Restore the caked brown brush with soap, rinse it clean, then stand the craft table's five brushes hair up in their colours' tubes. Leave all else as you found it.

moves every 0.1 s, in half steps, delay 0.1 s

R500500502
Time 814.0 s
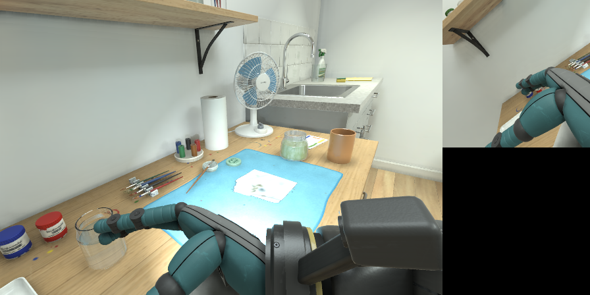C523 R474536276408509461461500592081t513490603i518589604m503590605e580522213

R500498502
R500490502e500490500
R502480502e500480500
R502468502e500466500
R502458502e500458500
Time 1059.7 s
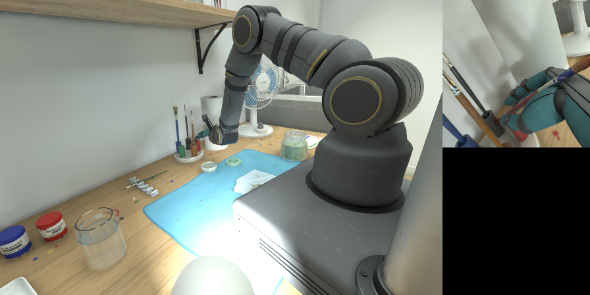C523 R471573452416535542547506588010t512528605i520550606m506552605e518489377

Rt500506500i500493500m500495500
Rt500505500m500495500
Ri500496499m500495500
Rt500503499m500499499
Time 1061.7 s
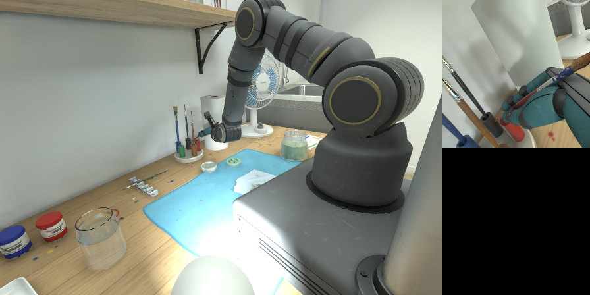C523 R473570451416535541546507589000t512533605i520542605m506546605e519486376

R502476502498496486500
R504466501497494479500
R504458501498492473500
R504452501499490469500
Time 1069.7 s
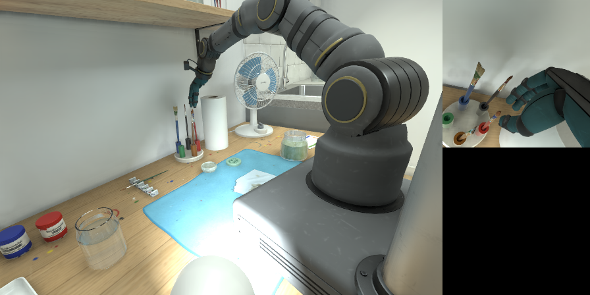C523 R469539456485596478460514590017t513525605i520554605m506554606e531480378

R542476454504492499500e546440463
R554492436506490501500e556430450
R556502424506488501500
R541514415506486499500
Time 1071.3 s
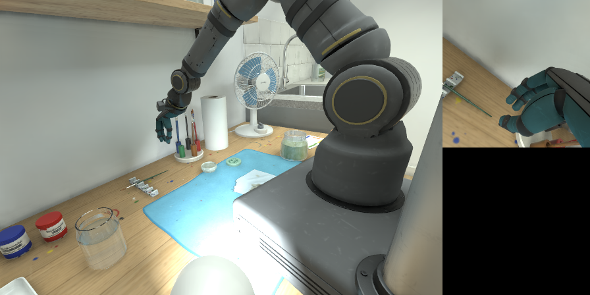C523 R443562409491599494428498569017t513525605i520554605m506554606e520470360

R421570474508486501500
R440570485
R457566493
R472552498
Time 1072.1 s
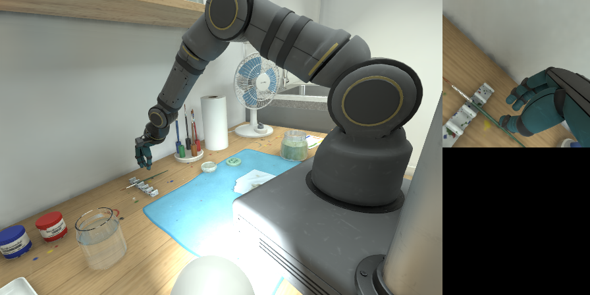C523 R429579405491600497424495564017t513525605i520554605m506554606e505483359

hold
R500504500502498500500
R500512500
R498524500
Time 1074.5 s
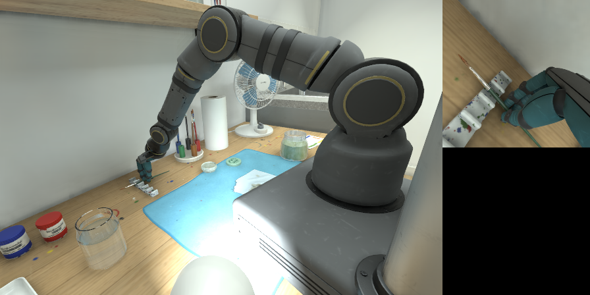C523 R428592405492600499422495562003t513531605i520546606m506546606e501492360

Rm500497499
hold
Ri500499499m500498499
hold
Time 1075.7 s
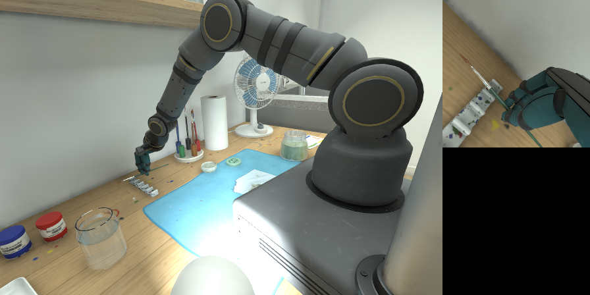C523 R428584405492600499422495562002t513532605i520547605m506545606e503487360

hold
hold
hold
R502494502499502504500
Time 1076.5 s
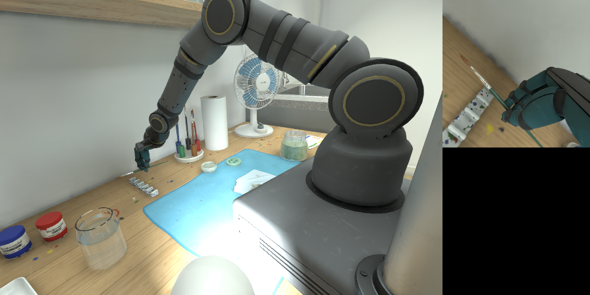C523 R427580405485599500425488565002t513532605i520547605m506545606e504484357

R499476504505522533500
R497480508507524535500
R496484510506524537500
R496488512504524537500
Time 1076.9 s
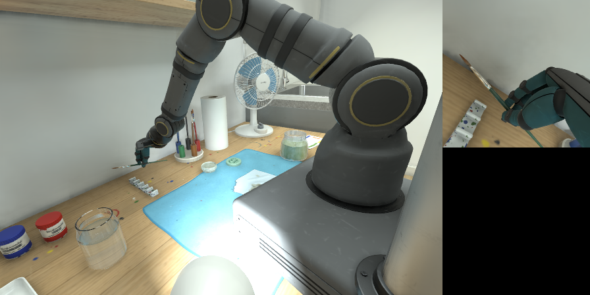C523 R426577406465593507439472574002t513532605i520547605m506545606e501483351

R496490514504526537500e478520474
R498492516505526535500e477524476
R498494516505528535500e477526480
R501492518503528535500e482524487
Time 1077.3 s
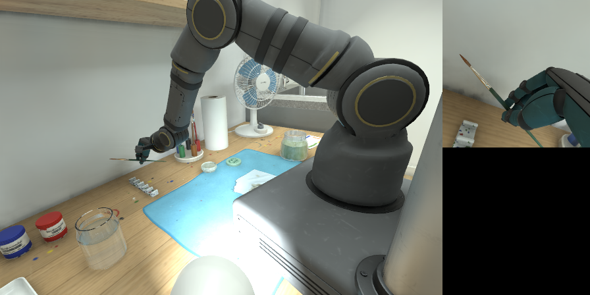C523 R425575408449585514456460580002t513532605i520547605m506545606e498485348

R503492521503528535500
R507490521503528535500
R509488522503528535500
R511488522503530535500
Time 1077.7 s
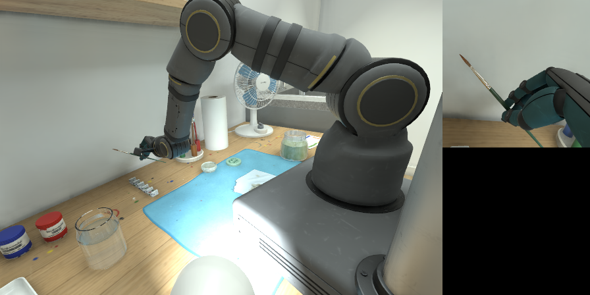C523 R425573413434570527483451585002t513532605i520547605m506545606e495491346

R513486522503530535500
R517484523503530533500
R521482523503530533500
R524480526501530531500
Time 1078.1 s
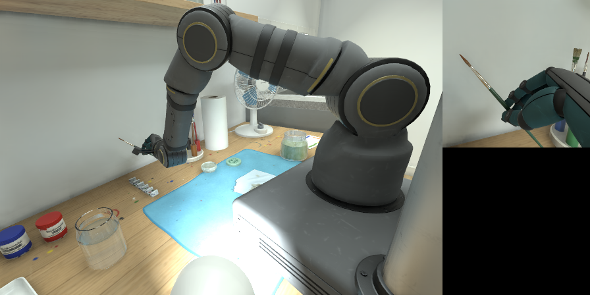C523 R427570416428557539506449586002t513532605i520547605m506545606e494493346

R527478524501532531500
R531476525501532531500
R533474525503532533500
R534474526503532531500
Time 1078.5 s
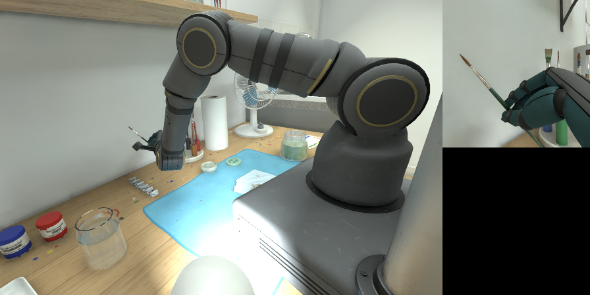C523 R432565422428541555535452581002t513532605i520547605m506545606e493496347

R536472526503532531500
R536470526503534531500
R538470526504534529500
R538472526504534529500
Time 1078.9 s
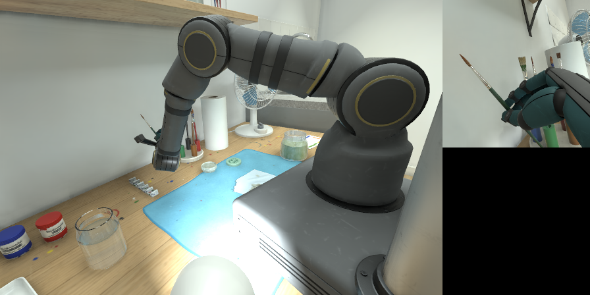C523 R439559426434527570558459570002t513532605i520547605m506545606e493497349

R540472526504534529500
R539472524504534529500
R539474524504534527500
R536476526506534527500
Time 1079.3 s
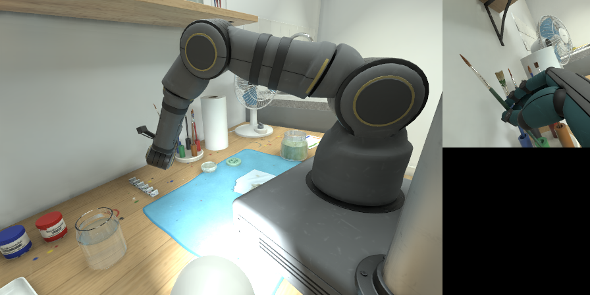C523 R446554431446514583578470555002t513532605i520547605m506545606e494498351

R532478527506536527500
R526484528506536527500
R522490530506534525500
R515500531507530523500
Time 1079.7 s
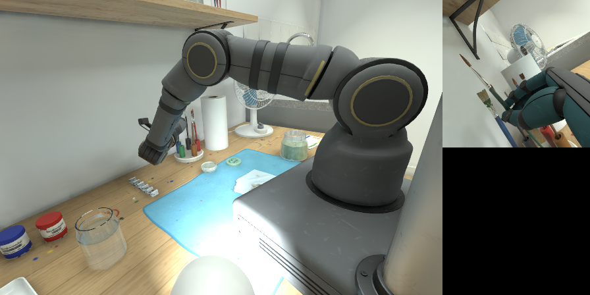C523 R451551436462505592590481538002t513532605i520547605m506545606e494501354

R510504530505524519500
R504508525504516513500
R503508521501510506500
hold
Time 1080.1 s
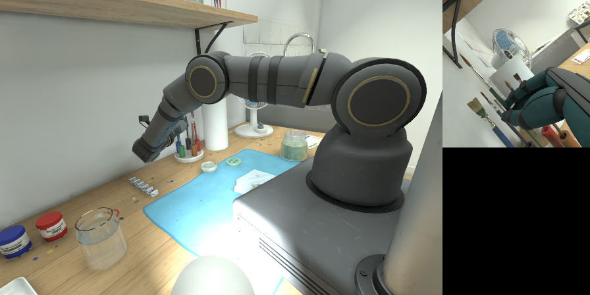C523 R453552441475498597596490524002t513532605i520547605m506545606e493511358

hold
hold
hold
R500500502
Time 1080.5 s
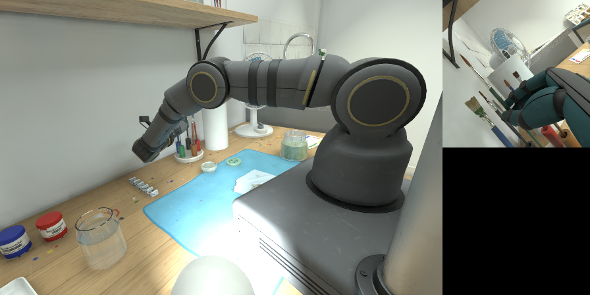C523 R453552441476499597597490524002t513532605i520547605m506545606e493512358

R500504502
R499510504
R501518504498500502500
R502526502
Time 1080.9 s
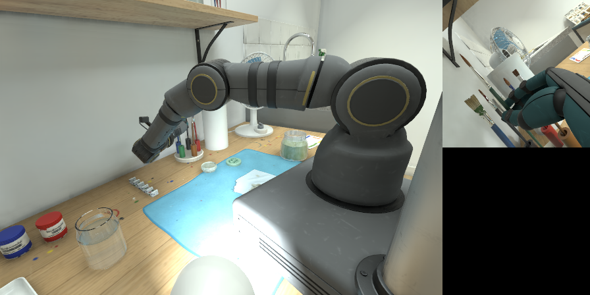C523 R453554442476499597597490524002t513532605i520547605m506545606e493514358

R502532502
R502540500
R502546500
R502546500
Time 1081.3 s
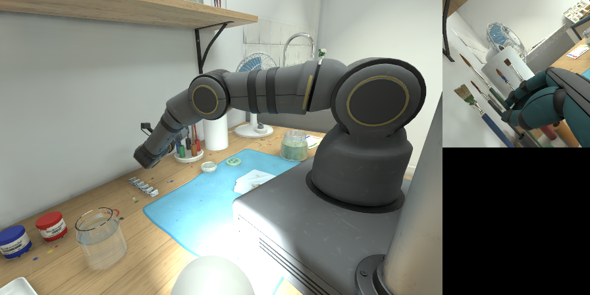C523 R453561442476499597597491524002t513532605i520547605m506545606e494520359

R502542500
R502532502
R502522500
hold
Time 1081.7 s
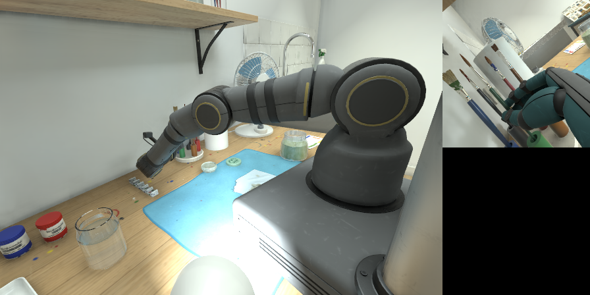C523 R453567442476499597597491524002t513532605i520547605m506545606e494527359

hold
hold
Rt500503499
Rt500501500i500499500m500499500
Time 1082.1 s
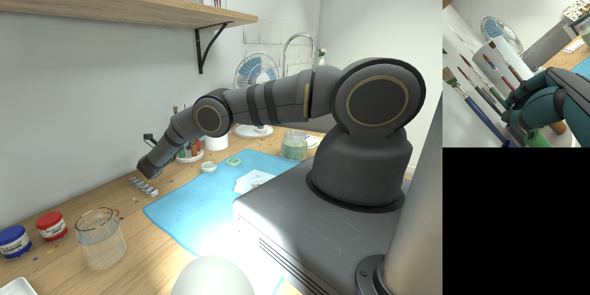C523 R453567442476499597597491524002t513532605i520547605m506545606e494528359

Rt500499500i500501500m500501500
Rt500499500i500502500m500502500
Rt500498500i500503500m500502500
Rt500497500i500503500m500503500
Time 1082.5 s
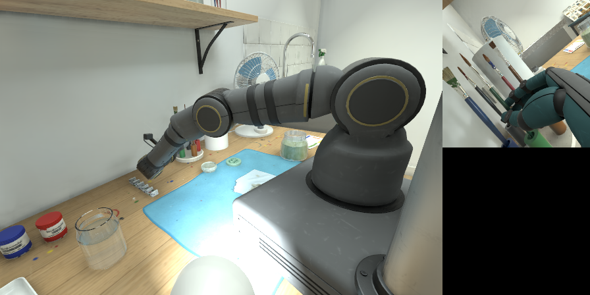C523 R453567442476499597597491524005t513530605i520549605m506547606e494528359

Rt500494500i500506500m500507500
Rt500493500i500506500m500508500
Ri500504500
hold
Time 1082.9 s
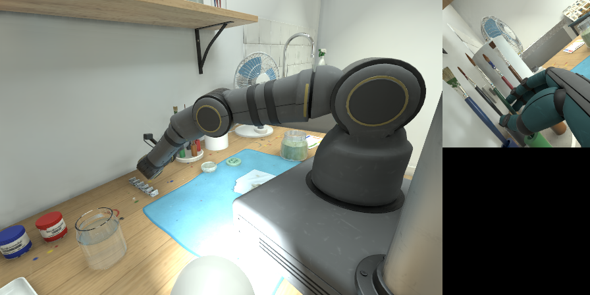C523 R453567442476499597597491524019t513524605i520555605m506555606e494528359

hold
hold
hold
R503498496
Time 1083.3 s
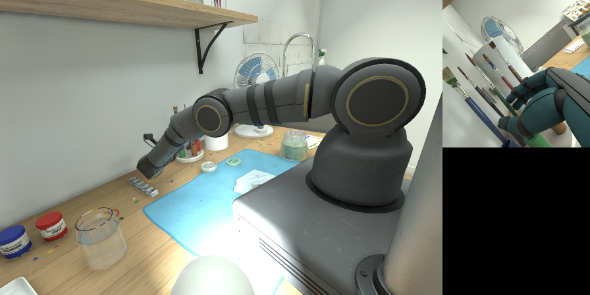C523 R453567442476499597597491524020t513523605i520555605m506556606e494528359

R504496490
R506490477
R510480463
R516464446
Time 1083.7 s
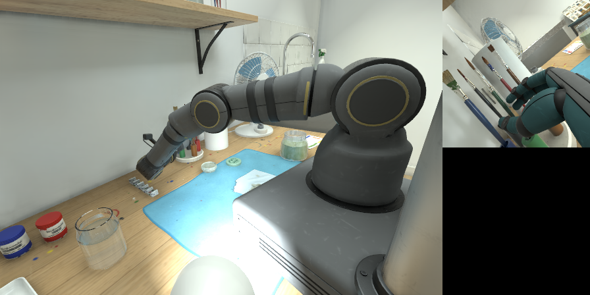C523 R454566438476500597597491524020t513523605i520555605m506556606e493522358

R518448436e489406468
R518440434e493408467
R517440440e499418467
R513452455
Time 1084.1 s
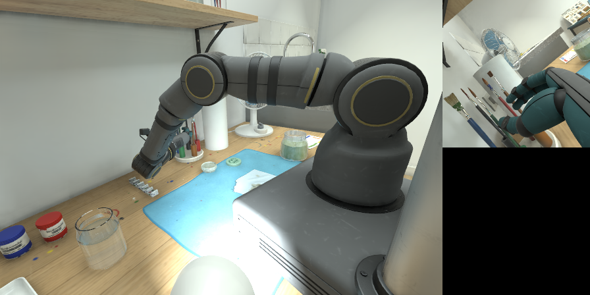C523 R456558428475500597597491524020t513523605i520555605m506556606e492510354

R511468471
R506484487
R503492496
hold
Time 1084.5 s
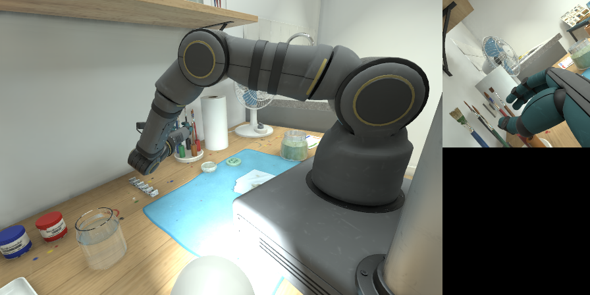C523 R458553423476500597597491524020t513523605i520555605m506556606e492501350

hold
hold
hold
hold
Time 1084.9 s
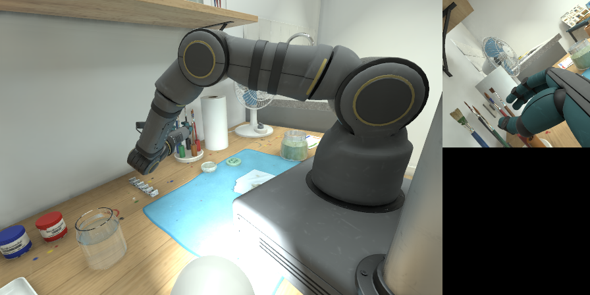C523 R458553423476499597597491524020t513523605i520555605m506556606e492501350

hold
hold
hold
hold
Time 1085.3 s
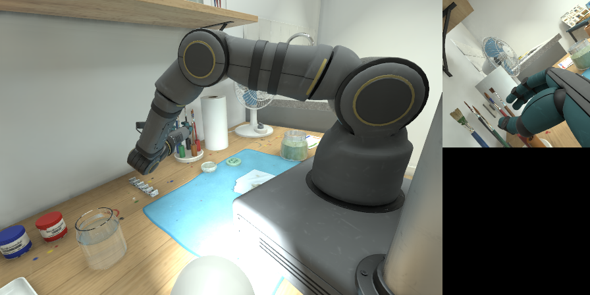C523 R458553423476499597597491524020t513523605i520555605m506556606e492501350

hold
hold
hold
hold
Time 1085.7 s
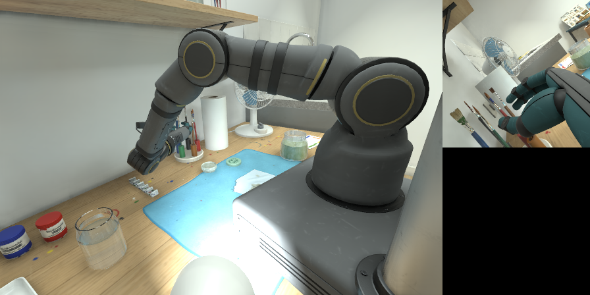C523 R458553423476499597597491524020t513523605i520555605m506556606e492501350

hold
hold
hold
hold
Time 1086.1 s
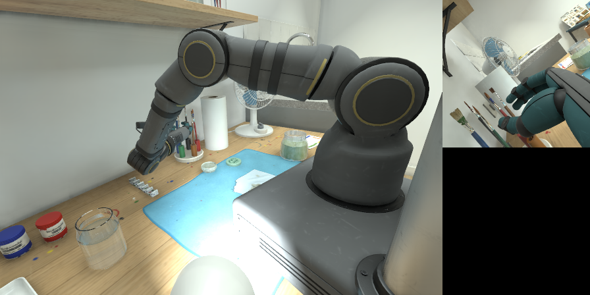C523 R458553423476499597597491524020t513523605i520555605m506556606e492501350

done
